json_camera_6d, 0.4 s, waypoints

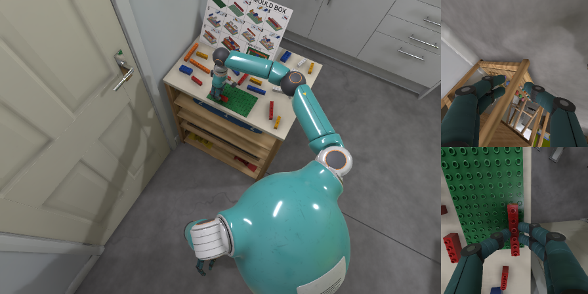R -7 -252 1230, -5 45 89, -51 76 -41, 10, tips 0 -14 145, 12 13 146, -12 13 146. L -77 686 1438, 4 95 31, 78 -22 59, 30, tips 0 24 146, 12 -23 147, -12 -23 147. Base. Camera 1828, 2 -40 -91
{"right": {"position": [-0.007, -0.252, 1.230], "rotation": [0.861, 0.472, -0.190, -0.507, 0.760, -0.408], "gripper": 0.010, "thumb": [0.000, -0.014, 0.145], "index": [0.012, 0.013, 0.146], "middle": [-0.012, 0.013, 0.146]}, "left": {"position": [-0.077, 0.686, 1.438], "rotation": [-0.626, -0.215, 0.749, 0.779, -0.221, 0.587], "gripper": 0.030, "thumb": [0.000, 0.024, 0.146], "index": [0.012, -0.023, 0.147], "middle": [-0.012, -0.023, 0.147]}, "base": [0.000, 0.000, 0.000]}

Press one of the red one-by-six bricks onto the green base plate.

{"right": {"position": [-0.003, -0.250, 1.231], "rotation": [0.863, 0.470, -0.184, -0.503, 0.770, -0.393], "gripper": 0.000, "thumb": [0.000, 0.002, 0.137], "index": [0.012, 0.000, 0.141], "middle": [-0.012, 0.000, 0.141]}, "left": {"position": [-0.077, 0.686, 1.438], "rotation": [-0.626, -0.215, 0.750, 0.779, -0.221, 0.587], "gripper": 0.030, "thumb": [0.000, 0.024, 0.145], "index": [0.012, -0.023, 0.146], "middle": [-0.012, -0.023, 0.146]}, "base": [0.000, 0.000, 0.000]}
